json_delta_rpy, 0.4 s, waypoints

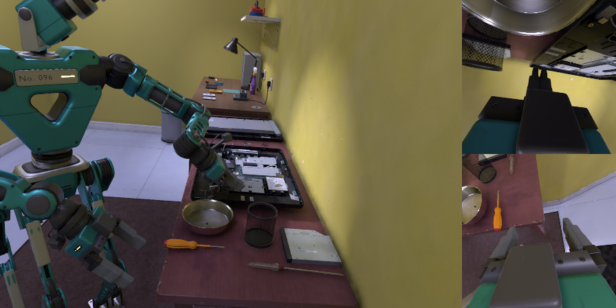R 581 -27 86, 48 57 -67, 72 -69 -6, 94. L 516 363 107, 40 65 -64, -84 54 3, 5. Camera 1057 -265 549, -63 68 -38, 71 70 8

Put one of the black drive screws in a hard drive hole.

{"right": {"position": {"x": 0.1, "y": -0.1, "z": -0.1}}, "left": {"position": {"x": 17.1, "y": 49.1, "z": -1.6}, "rotation": {"roll": 2.8, "pitch": -4.6, "yaw": 27.7}, "grip": 0.07}}
